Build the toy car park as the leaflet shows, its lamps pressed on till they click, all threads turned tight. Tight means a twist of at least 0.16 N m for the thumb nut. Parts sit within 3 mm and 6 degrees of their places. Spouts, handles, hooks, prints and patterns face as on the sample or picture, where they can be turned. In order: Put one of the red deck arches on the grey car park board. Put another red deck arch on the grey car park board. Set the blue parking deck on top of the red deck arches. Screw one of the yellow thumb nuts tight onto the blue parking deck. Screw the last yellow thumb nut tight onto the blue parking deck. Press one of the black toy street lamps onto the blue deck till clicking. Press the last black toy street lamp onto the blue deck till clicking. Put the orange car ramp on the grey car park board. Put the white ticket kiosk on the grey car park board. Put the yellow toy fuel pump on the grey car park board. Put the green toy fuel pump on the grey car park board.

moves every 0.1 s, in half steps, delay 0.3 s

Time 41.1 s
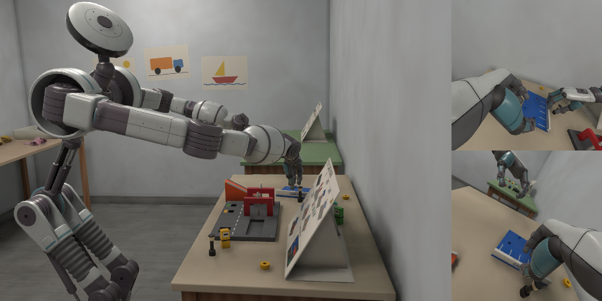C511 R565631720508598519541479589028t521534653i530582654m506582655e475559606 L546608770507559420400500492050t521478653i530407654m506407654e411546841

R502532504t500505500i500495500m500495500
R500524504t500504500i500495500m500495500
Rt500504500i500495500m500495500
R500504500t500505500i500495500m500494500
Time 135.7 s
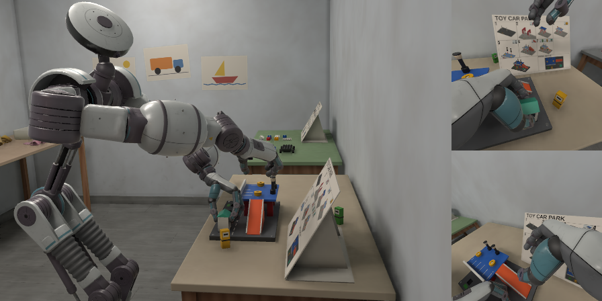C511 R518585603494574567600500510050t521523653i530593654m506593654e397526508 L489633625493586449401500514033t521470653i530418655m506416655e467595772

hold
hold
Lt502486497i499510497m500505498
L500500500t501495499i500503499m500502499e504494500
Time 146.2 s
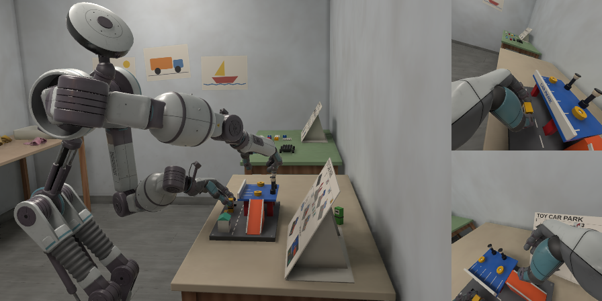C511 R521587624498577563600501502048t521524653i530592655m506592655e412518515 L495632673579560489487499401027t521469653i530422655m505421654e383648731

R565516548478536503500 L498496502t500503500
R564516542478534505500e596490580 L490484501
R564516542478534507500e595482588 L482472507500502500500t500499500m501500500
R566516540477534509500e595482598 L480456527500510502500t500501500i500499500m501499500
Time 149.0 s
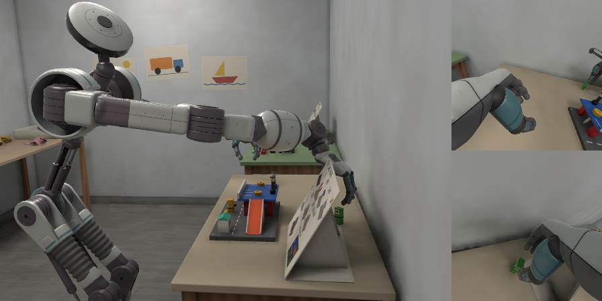C511 R594623639500600500555500416048t521524653i530592654m506593654e478547608 L519609767512574434402500482050t521477653i530407655m506407654e382556843

hold
R500500498
hold
hold
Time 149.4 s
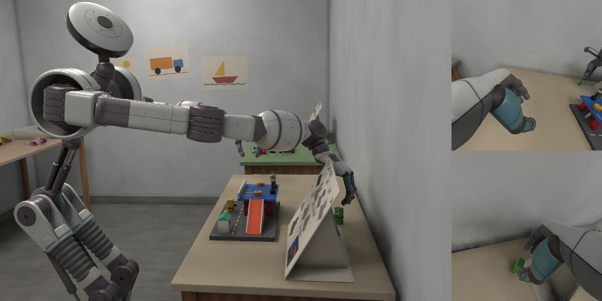C511 R594623639500600500555500416048t521524653i530592654m506593654e478547607 L522608774506574433400500492050t521477653i530407655m506407654e384554844

R500514502
R500528502t500502500i500499500m500498500
R500540502t500505500i500496500m500495500
R502540500
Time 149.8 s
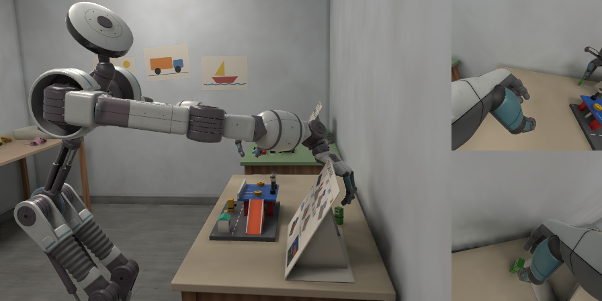C511 R594623639500600500555500416048t521524653i530592654m506593654e478547607 L522608774506575434400500491050t521477653i530407655m506407654e384554844

R500534500t500504500i500496500m500495500
R500526500t500504500i500496500m500495500
R500514500500500500500m500495500
R500506500t500504500i500496500m500495500
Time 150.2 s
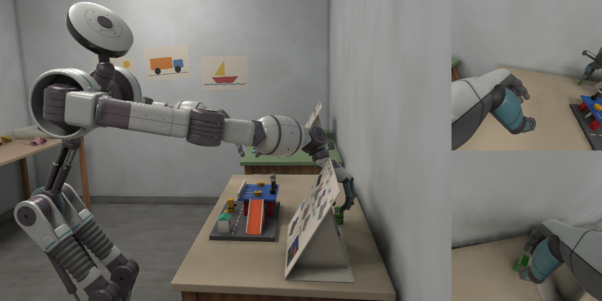C511 R594631639500600500555500416040t521528653i530588654m506588654e478552611 L522608774506575434400500491050t521477653i530407655m506407654e384554844

Rt500504500i500496500m500495500
Rt500504500m500495500
Rt500504500i500496500m500495500
Rt500501500i500496500m500498500
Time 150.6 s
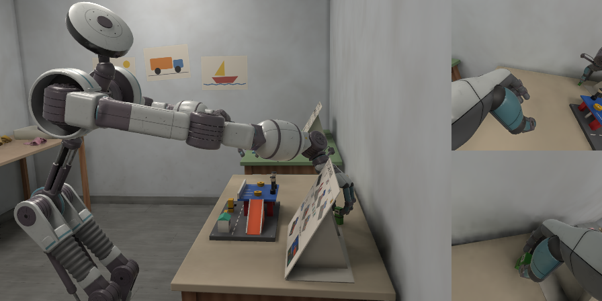C511 R594634639500600500554500416032t522531653i530585654m506583654e477553611 L522608774506575434400500491050t521477653i530407655m506407654e384554844

Rt500499500m500500499
Rt500503499i501500500m500498499
R500498500t500510498i500497499m500496499
R502482502t501514497i500495498m500495499
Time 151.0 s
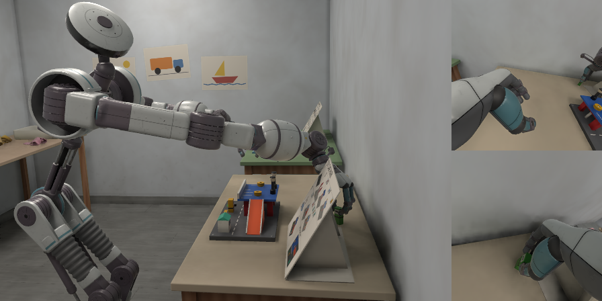C511 R594634639500600500555500416025t522534653i530580654m506579655e477553611 L522608774506575434400500491050t521477653i530407655m506407654e384554844

R504462506
R511446521i500494498m500495498e507468516
R516442533e508466541
R522434541e509464555
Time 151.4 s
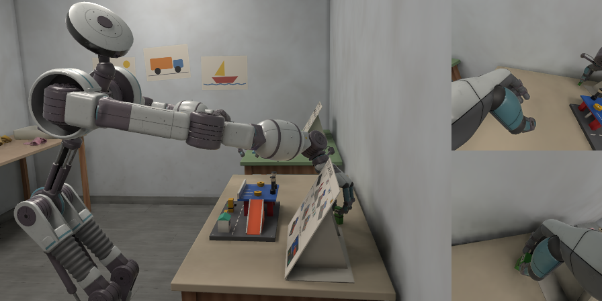C511 R594633639500600500554500416023t522536653i530580654m506578655e477553611 L522608774506575434400500491050t521477653i530407655m506407654e384554844

R520426537e507462550
R512414527500498500500e509456523
R503398518500494500500e507446490
R481408515500484500500e500450436
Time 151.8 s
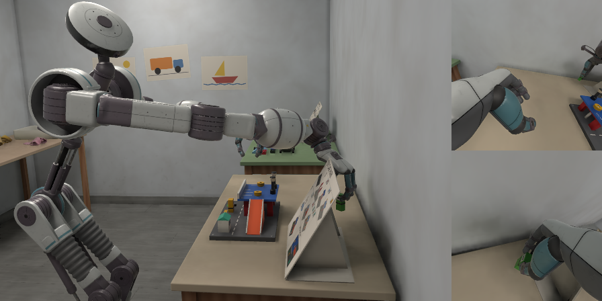C511 R597621645500600500555500416022t522536653i530580654m505578655e479546617 L522608774506575434400500491050t521477653i530407655m506407654e384554844

R461424520500470500500e496456400
R447450521500462500500t500512497i499493498m501494498e489468387
R443470523502460502500t501514496i499492498e484478399
R440486525502460502500t501516496i499491498m501493498e481488409
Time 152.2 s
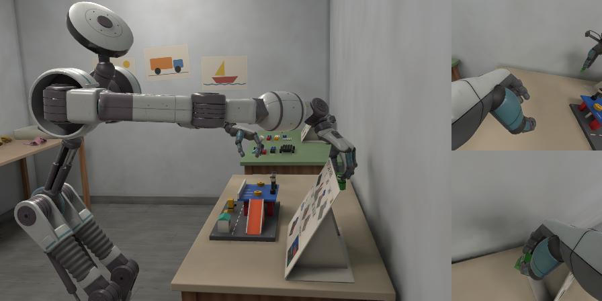C511 R597602650500600500559500419022t522536653i530580654m505578654e480536616 L522608774506574433400500491050t521477653i530407655m506407654e384554844

R440494525502460502500e481494419
R440496525502460502500m500493497e480496427
R442492525502460502500e478494433
R442498525502460502500e479498441
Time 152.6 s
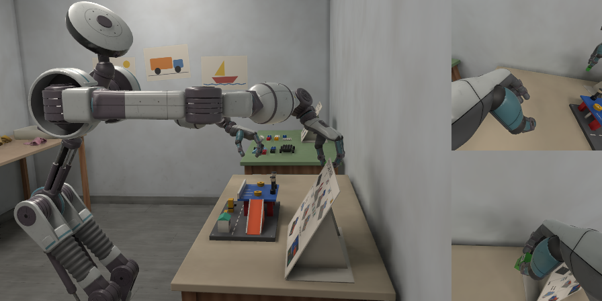C511 R586594654500600500578499438022t522536653i530580654m506578655e477531595 L522608774506575434400500491050t521477653i530407655m506407654e384554844

R442496525502460502500e479498445
R442498525502460502500e481498451
R442498525500458502500
R442496527502458500500
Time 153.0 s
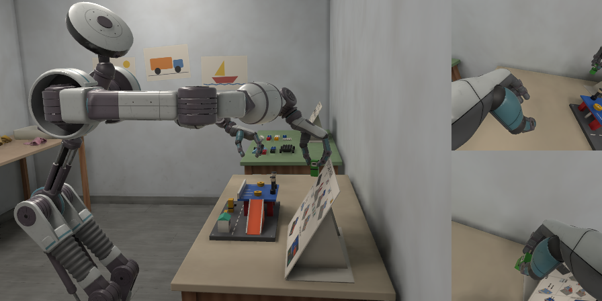C511 R574593659500600500592500462022t522536653i529579654m505578654e473530581 L522608774506574434400500491050t521477653i530407655m506407654e384554844

R440496527502460500500
R440498525502460502500e482500463
R442496525502460502500e482496465
R444494525502460502500e482496467 L500500500
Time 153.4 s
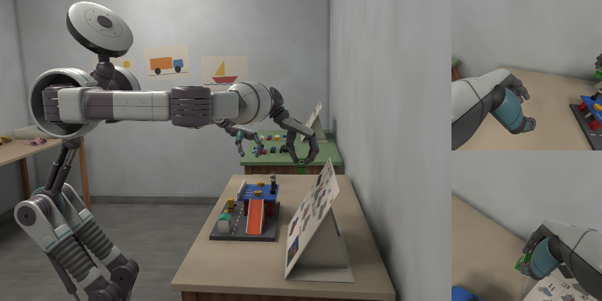C511 R563592664501600500599499490022t522536653i529579654m505578654e469529572 L522608774506574434400500491050t521477653i530407655m506407654e384554844

R442496525502460502500e484500471
R442496525500460502500e484502471
R442498525500460502500e485502475
R442496527502460502500e485500475
